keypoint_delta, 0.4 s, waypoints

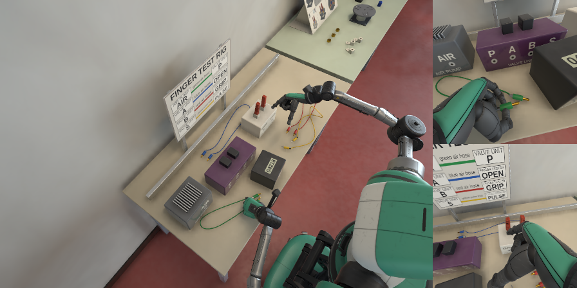R 248 940 742, -50 78 -38, -47 13 88, 72, tips 15 -12 123, 16 105 124, 6 44 74, -10 40 67, -22 39 60. L 130 1161 407, 30 89 33, 87 -12 -48, 2, tips 18 -34 106, 19 -57 108, 6 -45 63, -10 -43 56, -22 -42 51. Base. Camera 1185, -4 85 53, 100 5 0

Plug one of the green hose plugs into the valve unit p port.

R500500500498501504502499496t500500500i500500500m500500500r500500500l501500500 L495484491472492542477495521t501487493i502512493m500499499r500500500l500500500 B500500500
